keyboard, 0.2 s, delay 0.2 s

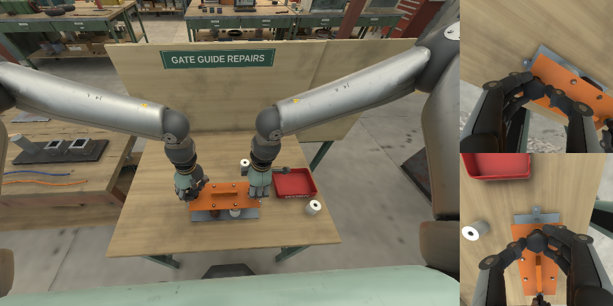R 92 554 291, 0 100 0, 9 0 -100, 32, tips 0 -24 145, 23 19 145, 0 26 147, -23 18 145. L -132 555 282, -2 100 0, 87 2 49, 32, tips 0 22 144, 23 -15 145, 0 -27 147, -23 -18 145. Base. Camera 1524, 0 77 64, 100 0 0

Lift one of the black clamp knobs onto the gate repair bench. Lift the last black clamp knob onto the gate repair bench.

R> a1 q25 x15 L> a2 f1 q24 x15
